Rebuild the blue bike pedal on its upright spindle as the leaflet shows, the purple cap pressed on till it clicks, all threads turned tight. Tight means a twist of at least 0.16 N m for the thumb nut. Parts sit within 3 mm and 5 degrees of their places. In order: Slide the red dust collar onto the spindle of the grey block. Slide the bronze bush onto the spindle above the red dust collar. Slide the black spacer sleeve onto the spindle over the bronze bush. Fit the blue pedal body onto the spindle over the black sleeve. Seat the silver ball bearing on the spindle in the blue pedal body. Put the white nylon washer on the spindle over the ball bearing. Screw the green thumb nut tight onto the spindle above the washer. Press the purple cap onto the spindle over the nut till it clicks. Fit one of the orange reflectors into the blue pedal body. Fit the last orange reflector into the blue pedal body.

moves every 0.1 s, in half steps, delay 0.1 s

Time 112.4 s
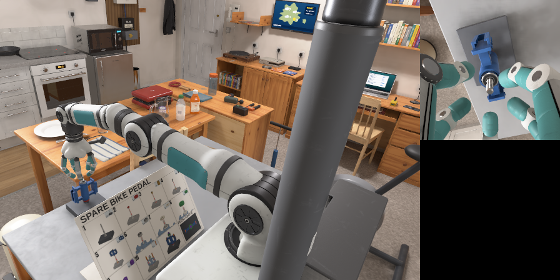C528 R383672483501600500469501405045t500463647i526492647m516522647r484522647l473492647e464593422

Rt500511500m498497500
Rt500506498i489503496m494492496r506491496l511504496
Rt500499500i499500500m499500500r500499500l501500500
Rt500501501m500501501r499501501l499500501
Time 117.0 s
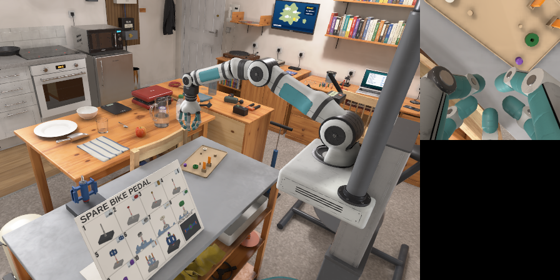C528 R485667592500600500434500425028t500478646i521493647m513518647r487518646l479493647e557572527

B499452500
B499457500
B499463500
B500469500
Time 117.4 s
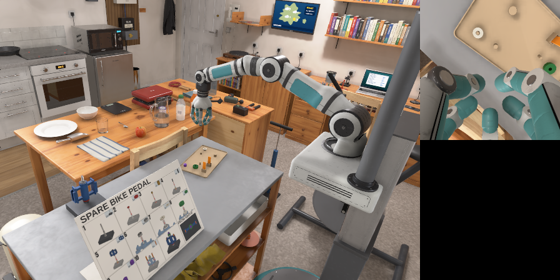C528 R499667608500600500434500425028t500478646i521493647m513518647r487518646l479493647e571572543

B500476500
B500483500
B500490500
hold
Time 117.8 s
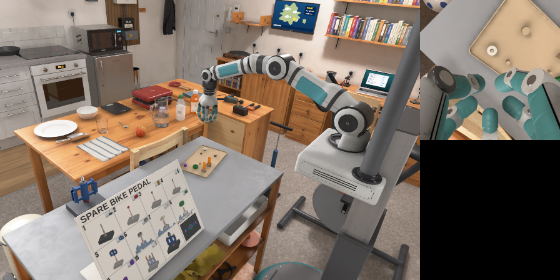C528 R506667617500600500434500425028t500478646i521493647m513518647r487518646l479493647e578572551

hold
R500500496500498500500
R502510498500488500500
R504526498500476500500
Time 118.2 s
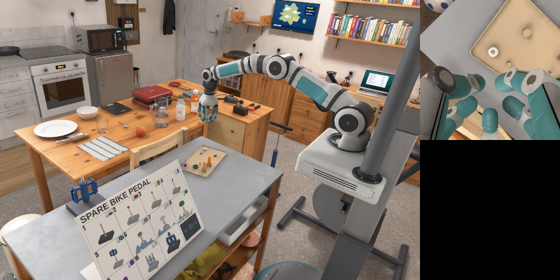C528 R506667617500600500434500425028t500478646i521493647m513518647r487518646l479493647e578572552

R502546498500456500500
R500560496500438500500
R500564496500428502500
R501564494500426502500
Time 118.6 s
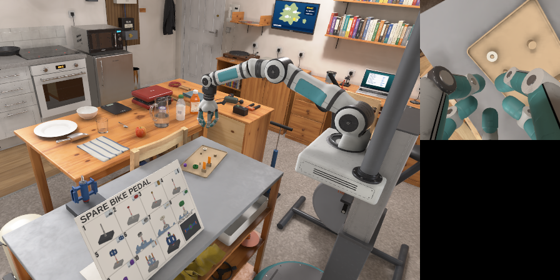C528 R506674617501600500454500411028t500478646i521493647m513518647r487518646l479493647e577577553

R503564494500424500500
R500564496500424500500
R500564496500426502500
R501562494500430502500
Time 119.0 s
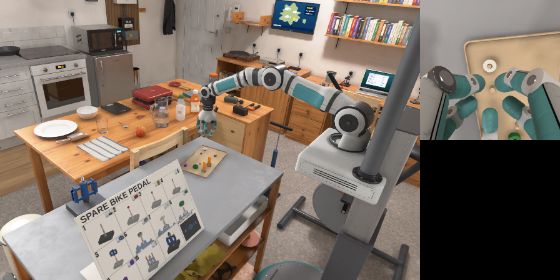C528 R506690616501600500515500401028t500478646i521493647m513518647r487518646l479493647e575585554

R500550496502448502500
R502534498502466500500
R502516498500482500500
hold
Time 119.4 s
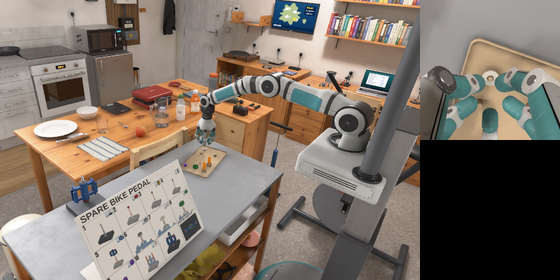C528 R505702615500600500553500415028t500478646i521493647m513518647r487518646l479493647e574593555

hold
hold
R504510500
R504524500
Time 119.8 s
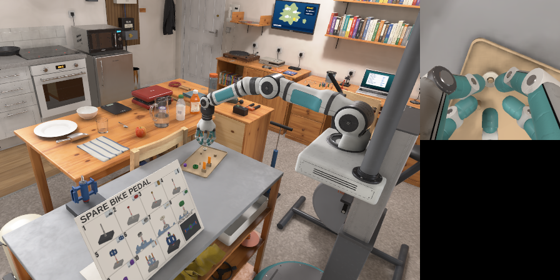C528 R505702615500600500555500417028t500478646i521493647m513518647r487518646l479493647e574594555

R504534500
R504532500
R504530498
R504522498
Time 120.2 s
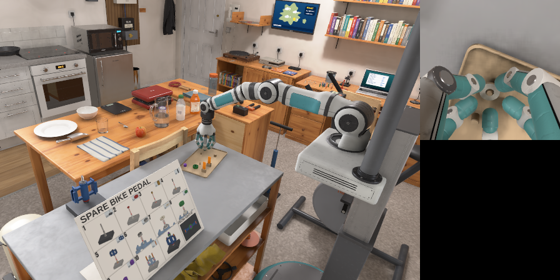C528 R505710615500600500555500416028t500478646i521493647m513518647r487518646l479493647e574600555

R504512498
hold
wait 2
Rt500503500i496501500m498497500r502497500l503501500
Rt500505500i495502500m497496500r503496500l505502500
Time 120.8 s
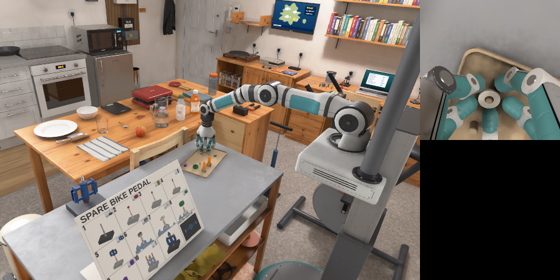C528 R506712615500600500555500416028t500478646i521493647m513518647r487518646l479493647e574603555

Ri495502500m497496500r503496500l505502500
Rt500505500i495502500m497496500r503496500l505502500
Rt500499500m500499500r500499500l501500500
Rt500503498i495502497m497495497r503496497l506502497
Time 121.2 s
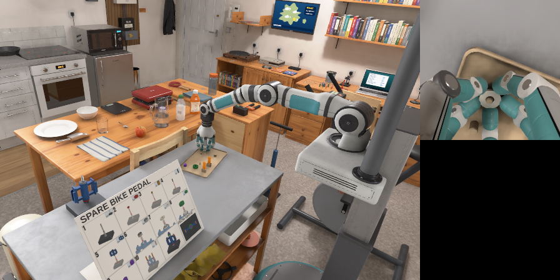C528 R505712615500600500555500416021t500482647i517495647m511515647r489515647l483494647e574602555

Rt500505497i492503495m494492495r505493495l509503495
Rt500506497i492502495m495494495
R502492500
R502482500
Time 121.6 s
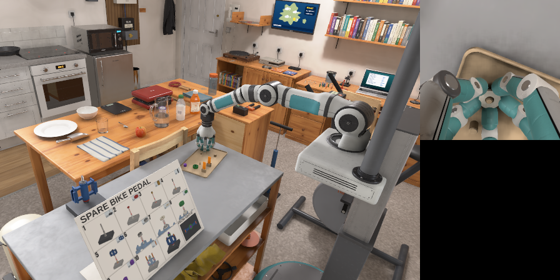C528 R506712615500600500555500416019t500483646i516495647m510513646r489514646l483495647e574603555

R498464498i493502496m495495497
R491446495
R479426492500498500500
R471410491500496500500
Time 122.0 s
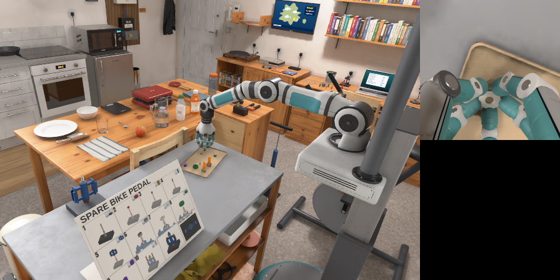C528 R504706615500600500555500416019t500483646i516495646m510514646r489514646l483495647e574597555

R467402488500494500500
R465400488500494500500
R465402488500494500500
R467404488
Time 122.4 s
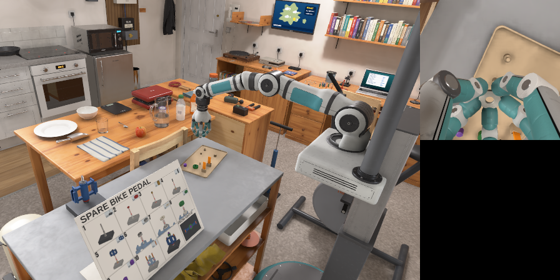C528 R498688613500600500558500418019t500483646i516495646m510514646r489514646l483495647e572590552

R473420491500496500500m495495497l509502495
R483444492
R493470495
hold
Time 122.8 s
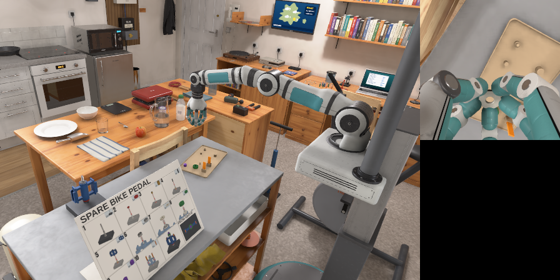C528 R490670611500600501560500420019t500483646i516495646m510514646r489514646l484495647e571589550

R504496498
hold
hold
B500501500
Rr506495497 B500505500
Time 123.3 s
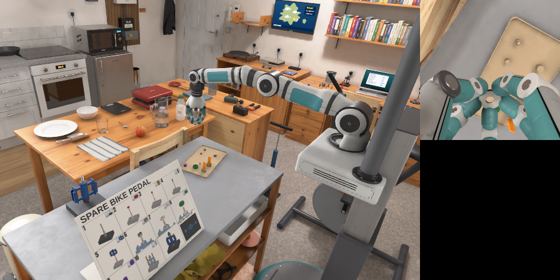C528 R489668610500600500560500420019t500483646i516495646m510514646r489514646l484494647e570590549

B500512500
B500519500
B501526500
B501532501
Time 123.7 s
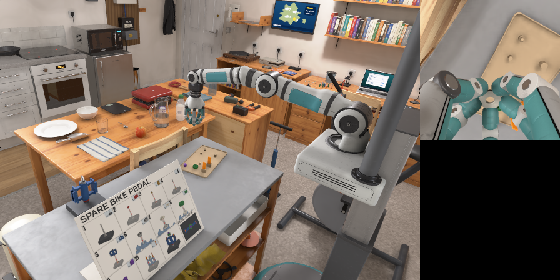C528 R488668608500600500560500420019t500483646i516495646m510514647r490514647l484495647e568590546

B501538501
B500543500
B501549500
B501553501
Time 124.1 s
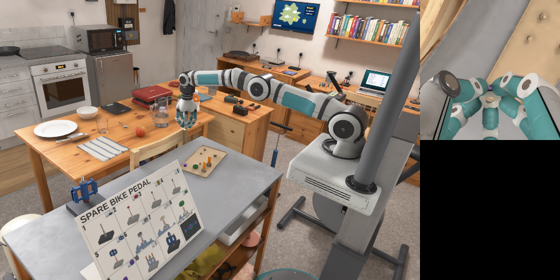C528 R478668597500600500561500420019t500483646i516495646m510514647r490514647l484495647e557590534

Rt500504498m494495496r505493496 B501557501
B501561501
R504498498 B501565501
B501567501
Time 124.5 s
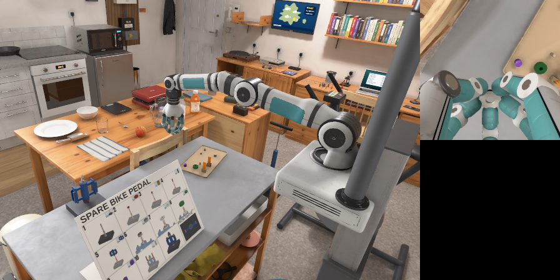C528 R460668576500600500561500421019t500483646i516495646m510514646r490514647l484495647e541590515

B501569501
B501570501
B501571501
B501572501
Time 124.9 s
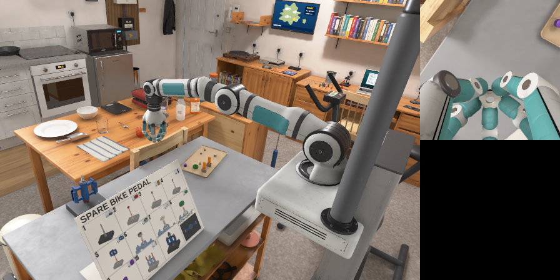C528 R441668552500600500561500421019t500483646i516495646m510514646r490514647l484494647e522590492

B501572501
B501570500
Rm496494497 B501568500
B501567501
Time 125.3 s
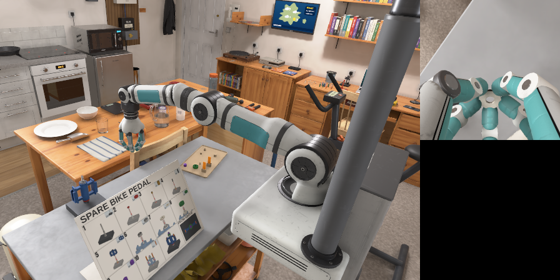C528 R421668528500600500561500421019t500483646i516495646m510514646r490514647l484494647e503590468

B501564501
B501560501
B501556501
B501552501
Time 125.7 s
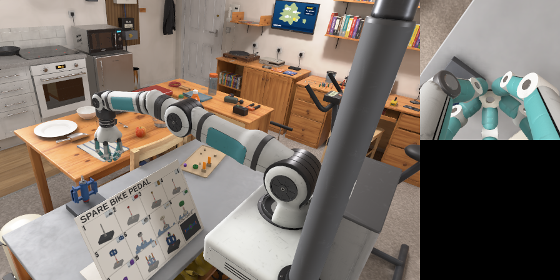C528 R403668506500600500561500421019t500483646i516495646m511514647r490514647l484494647e485590446

B501548500
B500542500
B500536501
B500530501
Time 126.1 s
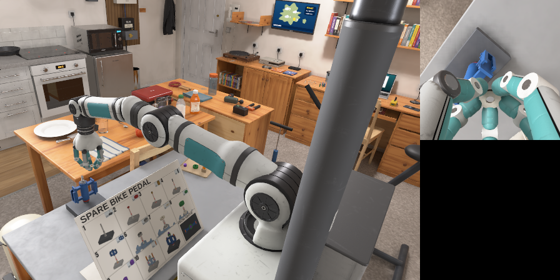C528 R391668491500600500561500421019t500483646i516495646m511514647r490514647l484494647e472590430

B501525500
B501518500
B500511500
B500505500
